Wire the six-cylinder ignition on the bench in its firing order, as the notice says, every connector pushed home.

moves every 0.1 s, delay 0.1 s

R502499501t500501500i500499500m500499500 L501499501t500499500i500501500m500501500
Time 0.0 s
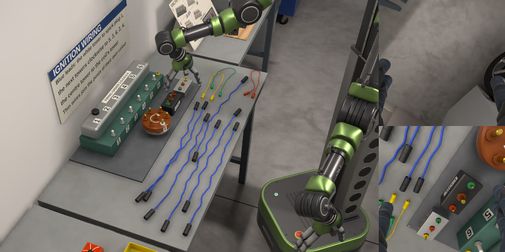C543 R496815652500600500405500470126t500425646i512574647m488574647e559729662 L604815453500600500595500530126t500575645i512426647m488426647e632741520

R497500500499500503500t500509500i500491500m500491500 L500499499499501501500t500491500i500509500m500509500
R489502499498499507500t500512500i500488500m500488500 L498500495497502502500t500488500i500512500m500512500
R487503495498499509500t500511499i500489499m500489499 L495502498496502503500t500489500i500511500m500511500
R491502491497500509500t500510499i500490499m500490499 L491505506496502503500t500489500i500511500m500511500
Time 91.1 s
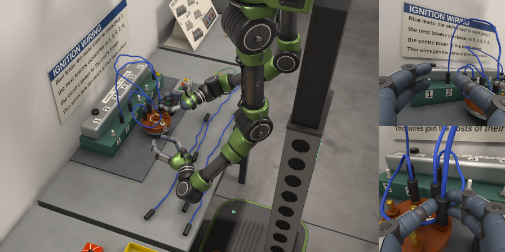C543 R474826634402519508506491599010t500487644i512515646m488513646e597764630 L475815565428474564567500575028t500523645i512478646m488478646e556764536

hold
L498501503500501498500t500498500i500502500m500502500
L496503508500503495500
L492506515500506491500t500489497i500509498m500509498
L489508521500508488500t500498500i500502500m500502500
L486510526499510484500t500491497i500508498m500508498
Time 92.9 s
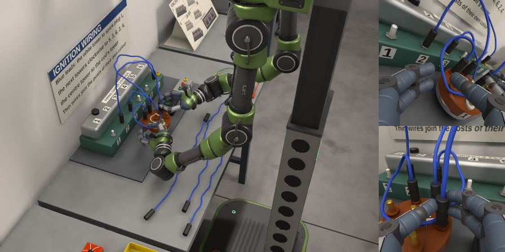C543 R474826634402519508506491599010t500487644i512515646m488513646e597764630 L460827594447524581564449557019t500519646i512482647m488482646e542765531

L491506516500500480500
L493505512500500484500
L496503508500500488500
L497501505
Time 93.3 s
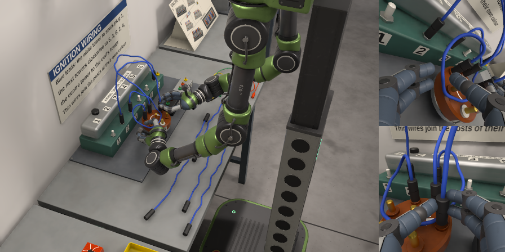C543 R474826634402519508506491599010t500487644i512515646m488513646e597764630 L457829599454535581552436557019t500519646i512482647m488482646e538765532

hold
hold
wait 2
L499502504
L497503508
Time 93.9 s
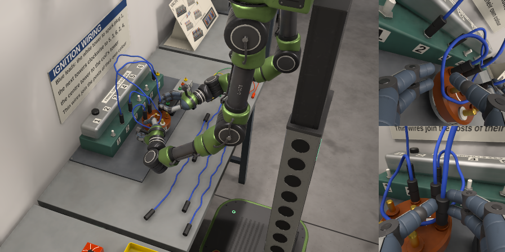C543 R474826634402519508506491599010t500487644i512515646m488513646e597764630 L457829600455537581549434557019t500519646i512482647m488482646e537765532

L495505512
L495506514
L495506514
L495505512
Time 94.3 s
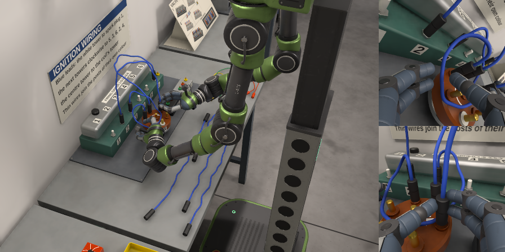C543 R474826634402519508506491599010t500487644i512515646m488513646e597764630 L455831603455537581550434557019t500519646i512482647m488482646e534764533

L497504508499500499500
hold
hold
L500500501
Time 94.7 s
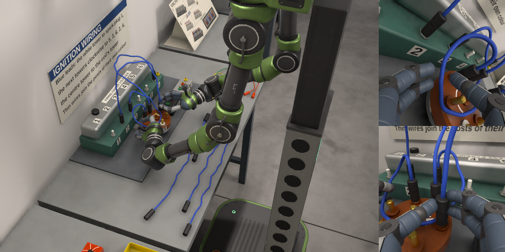C543 R474826634402519508506491599010t500487644i512515646m488513646e597764630 L454832606456538581549434557019t500519646i512482647m488482646e531764534

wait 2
R501502500 Lt500494500i500505500m500505500
R501501500
R501500500 Lt500494500i500505500m500505500
R501499500 Lt500494500i500505500m500505500
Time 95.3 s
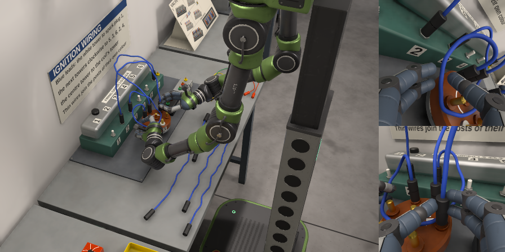C543 R474826634402519508506491599010t500487644i512515646m488513646e597764630 L454832606456538581549434557012t500515646i512485647m488485647e531764534

Lt500494500i500505500m500505500
Rm500475488 L501500499t500494500i500505500m500505500
R501499500 L500500496t500494500i500506500m500505500
Rt500526486i500479491m500477489 L500500492t500493499i500507499m500506500
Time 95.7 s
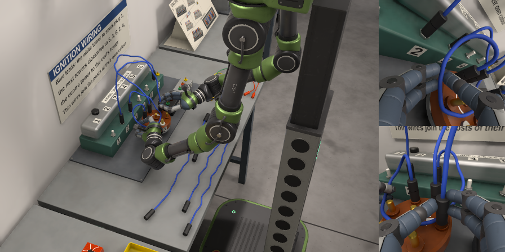C543 R474826634402520508506491599010t500487644i512514646m488513646e598764630 L454832606456538581549434558002t500509646i512489647m488490647e531764534

Rt500520490i500483493m500482492 L499500488t500497499i500508499
Ri500484493 L499501485i500504498m500508499
L499501484t500490496i500508497m500507497
L498501484t500477489i500517492m500515492
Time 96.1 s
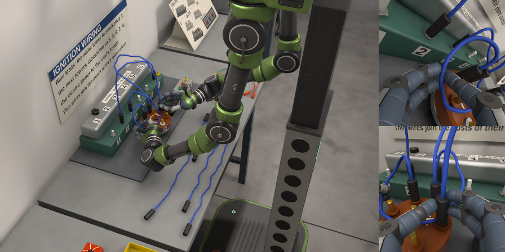C543 R474826634402520508506491599010t500487644i512514646m488513646e598764630 L453832603456538581549434557001t500510648i512491648m488493648e531764534

L498501485t500468480i500525487m500523486
L498501486t500466477i500528485m500525485
hold
hold
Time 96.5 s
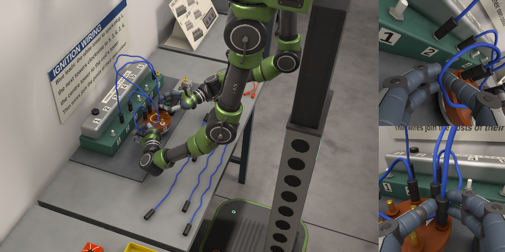C543 R474826634402520508506491599010t500487644i512514646m488513646e598764630 L453833598456538581549434557000t500507646i512491648m488495646e530764533

L501500498
Lt500468479
hold
hold
Li500527485
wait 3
R501502500
R501505500
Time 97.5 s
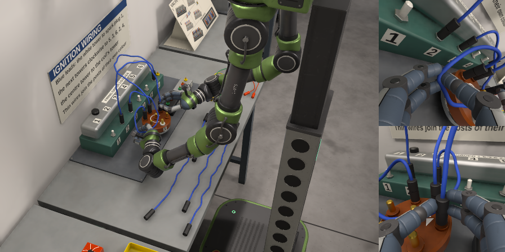C543 R474826634402520508506491599010t500487644i512514646m488513646e598764630 L452833597456538581549435558000t500506646i512491647m488496646e530764533

R501508500
R501512500t500523489i500481493m500480491
R501514500t500526486i500479491m500477489
R501513500t500528484i500477489m500475487
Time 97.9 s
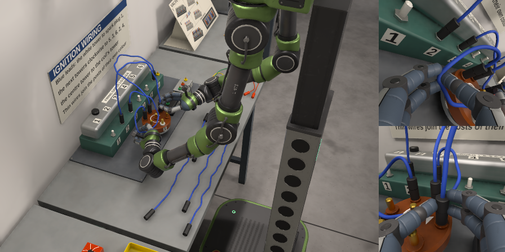C543 R474828634402519507506491599010t500487644i512515646m488513646e597764630 L453833597456538581549435557000t500506646i512491647m488496646e530764533

Rm500476488
L500500500
R501508500
R501505500
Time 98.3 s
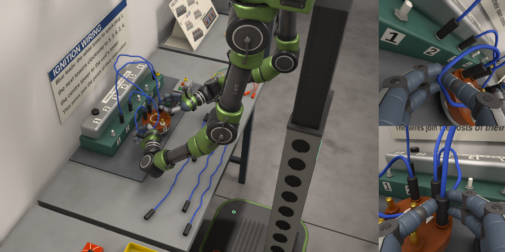C543 R474828634402518507506490599010t500487644i512515646m488513646e595764631 L453833597456538581549435557000t500506646i512492647m488496646e530764533

R501501500
R500499500
R500498500
hold
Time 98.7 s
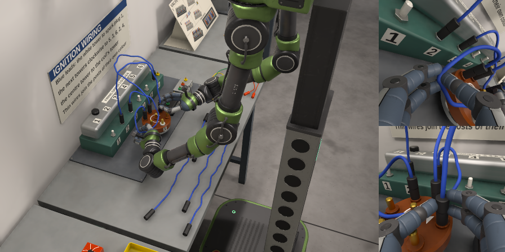C543 R474827634402520508506491599010t500487644i512514646m488513646e597764630 L453833597456538581549434558000t500506646i512492647m488496646e530764533

hold
hold
L503499504
L504499509
L505499515
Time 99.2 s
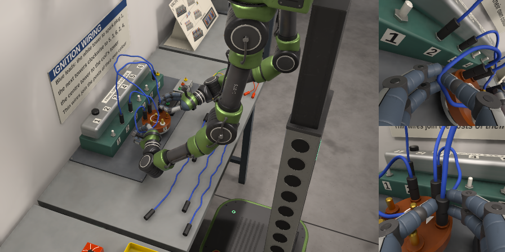C543 R474827634402520508506491599010t500487644i512514646m488513646e597764630 L453833597456538581549434558000t500506646i512492647m488496646e531764533

L505498517
L506498517
L506499515
L505499511
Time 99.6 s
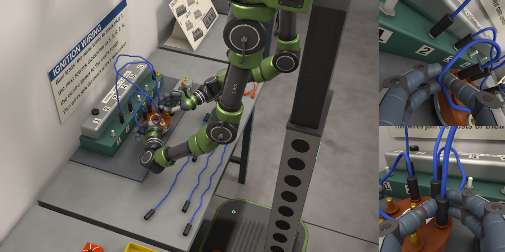C543 R474827634402520508506491599010t500487644i512514646m488513646e597764630 L454833603456538581549435558000t500506646i512491647m488496646e532764533

hold
hold
hold
hold
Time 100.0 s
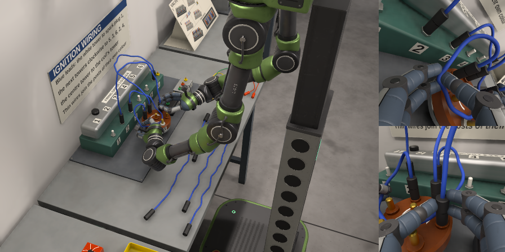C543 R474827634402520508506491599010t500487644i512514646m488513646e597764630 L455833605456538581549434558000t500506646i512491647m488496646e532764534

Lt500470480m500522487
Lt500480487i500518491m500513492
Lt500500496i500500497m500496498
Lt500515500i500488500m500483501
Lt500518501i500485500m500481502
Lt500518502i500485501m500482502
Lt500507501i500490500m500493501
